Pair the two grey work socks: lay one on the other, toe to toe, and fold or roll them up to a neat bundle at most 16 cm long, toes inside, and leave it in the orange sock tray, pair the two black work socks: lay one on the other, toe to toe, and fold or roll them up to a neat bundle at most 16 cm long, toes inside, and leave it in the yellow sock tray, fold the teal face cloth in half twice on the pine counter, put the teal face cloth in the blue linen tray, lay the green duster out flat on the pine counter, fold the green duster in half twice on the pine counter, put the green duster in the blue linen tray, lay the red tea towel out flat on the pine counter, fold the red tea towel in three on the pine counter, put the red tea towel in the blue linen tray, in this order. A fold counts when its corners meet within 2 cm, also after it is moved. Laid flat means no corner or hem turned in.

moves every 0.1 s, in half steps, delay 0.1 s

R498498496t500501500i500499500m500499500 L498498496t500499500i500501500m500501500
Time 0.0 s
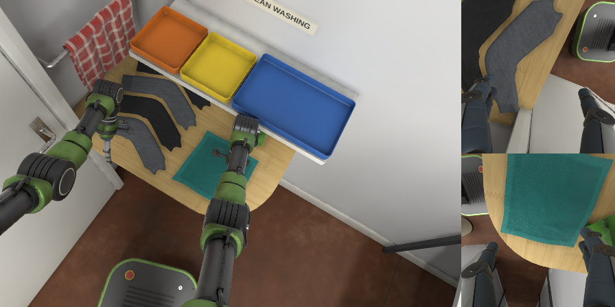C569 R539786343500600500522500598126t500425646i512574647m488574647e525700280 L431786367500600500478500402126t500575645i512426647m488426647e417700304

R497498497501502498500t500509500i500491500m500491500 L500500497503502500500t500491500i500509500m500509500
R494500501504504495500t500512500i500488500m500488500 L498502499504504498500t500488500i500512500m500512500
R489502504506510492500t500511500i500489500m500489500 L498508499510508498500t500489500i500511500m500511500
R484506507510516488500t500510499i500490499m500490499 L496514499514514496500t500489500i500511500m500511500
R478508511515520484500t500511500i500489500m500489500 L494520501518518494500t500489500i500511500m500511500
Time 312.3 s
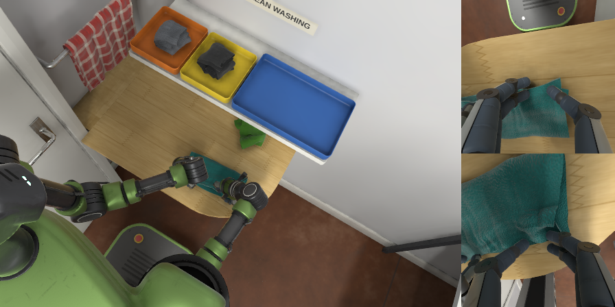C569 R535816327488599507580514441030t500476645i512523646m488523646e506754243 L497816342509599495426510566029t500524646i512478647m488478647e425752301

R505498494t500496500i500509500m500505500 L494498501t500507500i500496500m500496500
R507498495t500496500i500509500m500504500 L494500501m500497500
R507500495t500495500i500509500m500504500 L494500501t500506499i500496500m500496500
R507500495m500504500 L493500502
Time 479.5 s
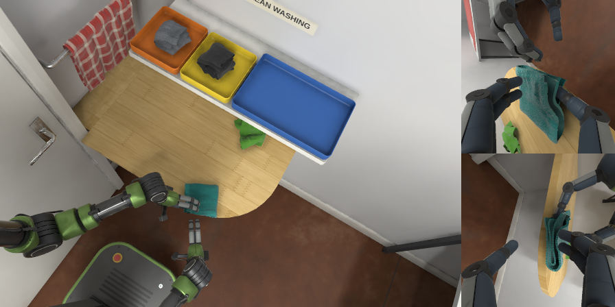C569 R507820293491547588496412547064t500459646i512540646m488540647e459749190 L502810313573567488434574511050t500534646i512467646m488467646e397753276

L496504499
L496506499t500504500i500496500m500496500
L496508499
L496510499t500504500i500496500m500496500
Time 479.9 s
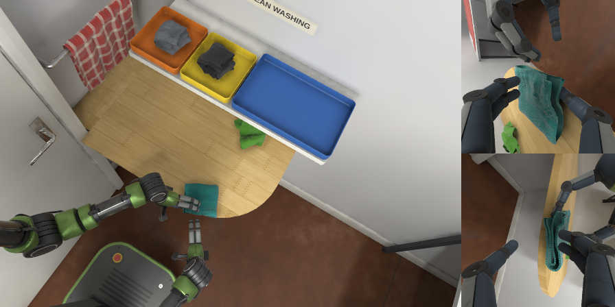C569 R507820293491547588496412547064t500459646i512540646m488540647e459749190 L502811313573567488434574511058t500538646i512463646m488463646e397753276

L494514498
L493516499t500504500i500496500m500496500
L491516498
L490516500t500503500i500497500m500497500
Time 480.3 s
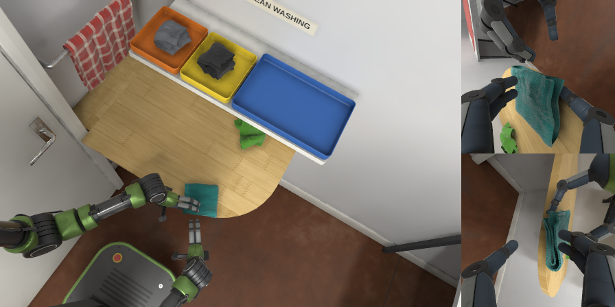C569 R507820293491547588496412547064t500459646i512540646m488540647e459749190 L501814313573567488434574511067t500543646i512459646m488459646e397753276

L486514501
L482514503t500501500
L476512504
L471508504
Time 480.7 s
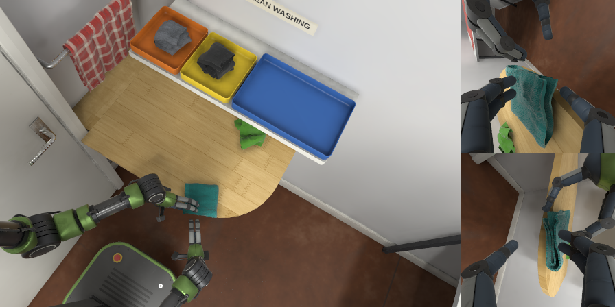C569 R507820293491547588496412547064t500459646i512540646m488540647e459749190 L500816313573567488434574511070t500544646i512457646m488457646e396753276

L468504505
L468500505
L473500504
L479500504
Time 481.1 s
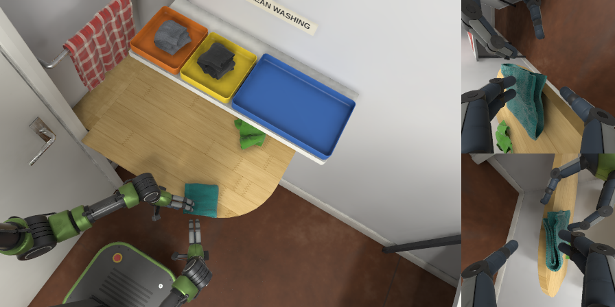C569 R507820293491547588496412547064t500459646i512540646m488540647e459749190 L494817314573567488434574511070t500544646i512457646m488457646e392753274

hold
hold
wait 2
R500498503500502500500 L493498499498502499500t500492500i500509500m500509500
R502496507 L487498500498504496500t500488500i500512500m500512500
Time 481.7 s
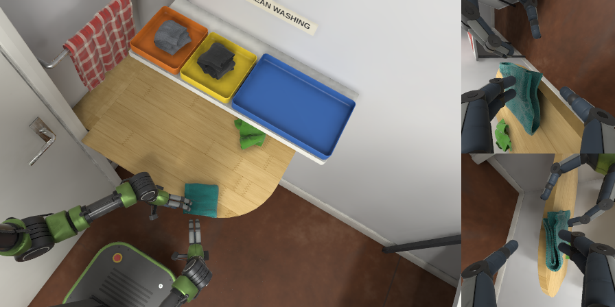C569 R507820293491547588496412547064t500459646i512540646m488540647e459749190 L493817314573567488434574511070t500544646i512457646m488457646e391753274

R507494513497506500500 L482498500498506490500t500488500i500512500m500512500
R509492518496508499500 L473500501497506487500t500497499i500502500m500502500
R511490524493510499500 L468500502495508483500t500487497i500510499m500510499
R513488529493510499500 L462500503495510481500t500497500i500502500m500501500
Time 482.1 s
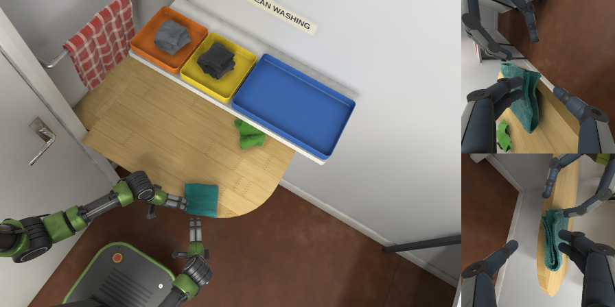C569 R508819295493548587497412548064t500459646i512540646m488540647e460749191 L491817315575564486437577512047t500533646i512468646m488468646e389754273

R514490530493512499500 L459498503496512479500t500487497i500510498m500510498
R513492531493512499500 L458498504496512479500t500501501i500500501m500500501
R512496533491512498500 L461498504497510482500t500503501i500499501
R508498535490510500500 L466500503497510482500
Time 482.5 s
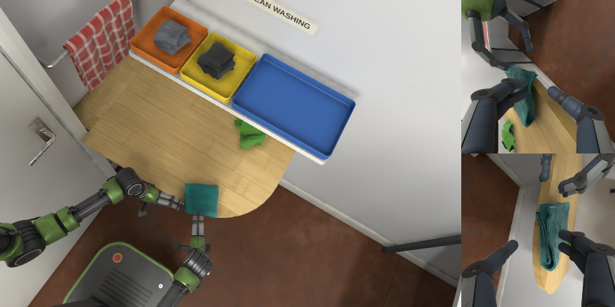C569 R511818300499552585500415552064t500459646i512540646m488540647e465751193 L484817315581554479447584513033t500524644i512474646m488474646e384754269

R504500539489510501500 L472500503497508485500
R499500543489510501500 L479500501
R494502542489510501500 L486498501498504493500
R494502536490510500500 L493498499
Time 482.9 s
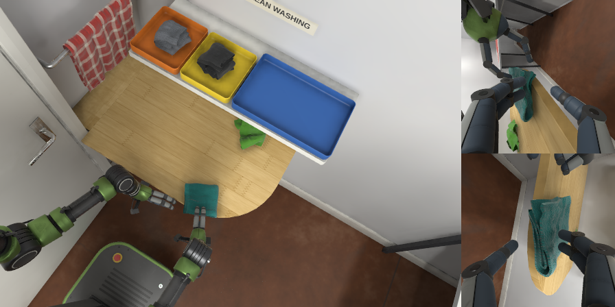C569 R512818305503556582503417556064t500459646i512540646m488540647e469752196 L481817316584548475454588514039t500529645i512472647m488472647e382754268

R496508527490508500500
R497512516
R500518510
R500524503
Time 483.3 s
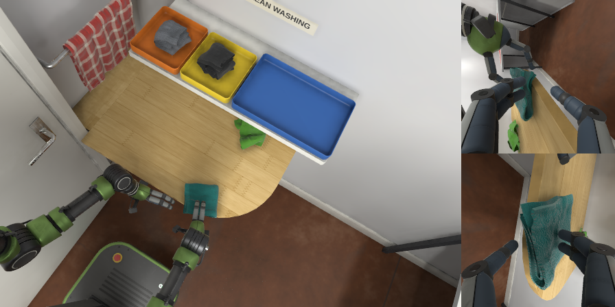C569 R511819310507561579505421561064t500459646i512540646m488540647e472753201 L480817316584547474455588514039t500529645i512472647m488472647e382754268

R500524500
R500520500
R498514499500502500500
R496506499
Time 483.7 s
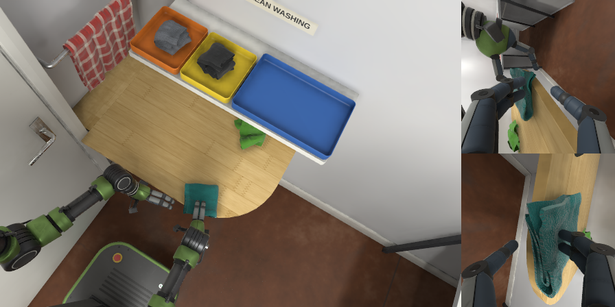C569 R511823311507561579506421561064t500459646i512540646m488540647e473753202 L480817316584547474455588514039t500529645i512472647m488472647e382754268

R493502497500504500500
R489502494500504500500
R487500494502506501500
R485500493503506500500m500499500
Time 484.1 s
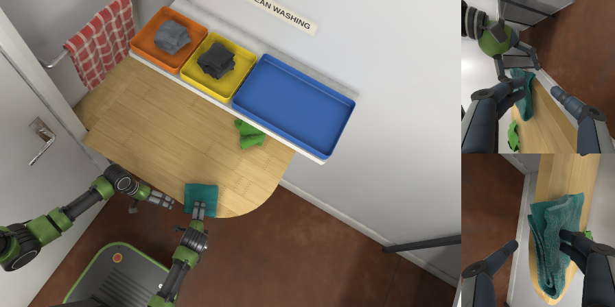C569 R510824311509561579507421561065t500459646i512541646m488541647e473753201 L480817316584547474455588514039t500529645i512472647m488472647e382754268

R484500492503506500500i500498501
R484500492503506500500m500498500
R484500492503508500500
R484500492503508500500
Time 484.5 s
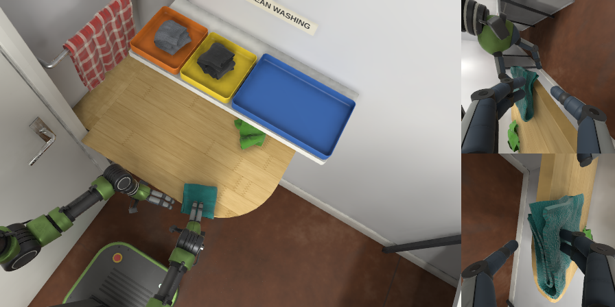C569 R508824310511560579509420559065t500459646i512541647m488541647e473753199 L480817316584547474455588514039t500529645i512472647m488472647e382754268

R485500493
R486500491501506498500i500497499m500497500
R489500494
R491500495
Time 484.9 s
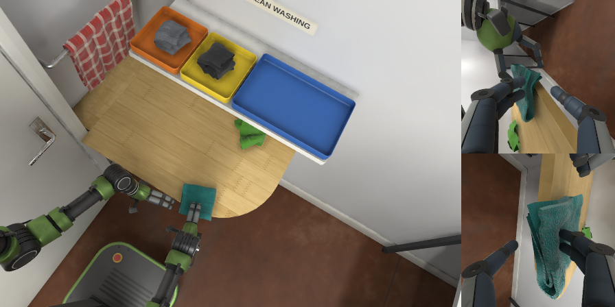C569 R506824309515559579511419558064t500459646i512540647m488541647e473752196 L480817316584547474455588514039t500529645i512472647m488472647e382754268

R493500497500502500500
hold
hold
hold
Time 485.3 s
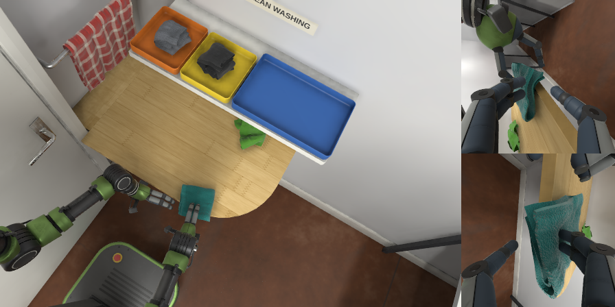C569 R505824308516559579512419558064t500459646i512540646m488540647e473752196 L480817316584547474455588514039t500529645i512472647m488472647e382754268

hold
R500502500508500499500t500503500
R500502503515500497500t500507499i500495499m500495499
R502504504522500495500t500503500i500498500m500498500
R501504506528500494500t500509499i500492500m500492500
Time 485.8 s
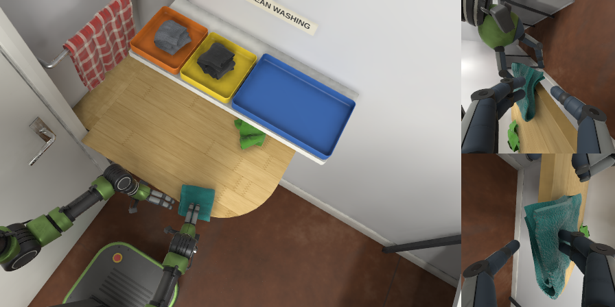C569 R505824309516555582511417554059t500463645i512539646m488539646e472752195 L480817316584547474455588514039t500529645i512472647m488472647e382754268

R501504506529500493500t500502500i500498500m500498500
R501504506528500494500t500507499i500494500m500494500
R501502506525500495500t500498500i500497500m500497500
R501500506521500496500t500500501i500496500m500496500
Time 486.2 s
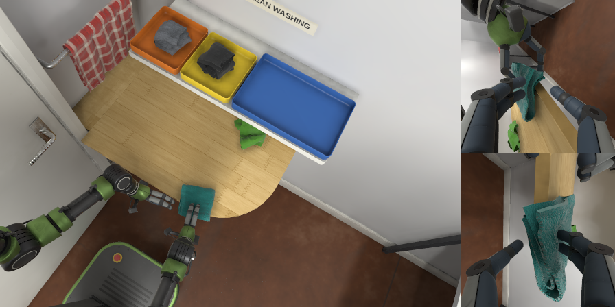C569 R506825310518540590508409540050t500469645i512536646m488536647e471751193 L480817316584547474455588514039t500529645i512472647m488472647e382754268

R499498504t500501500i500498500m500498500
R499494504t500509498i500494499m500494499
R499492502498500499500t500502500i500495500m500495500
R499490502494500501500t500502501m500495500
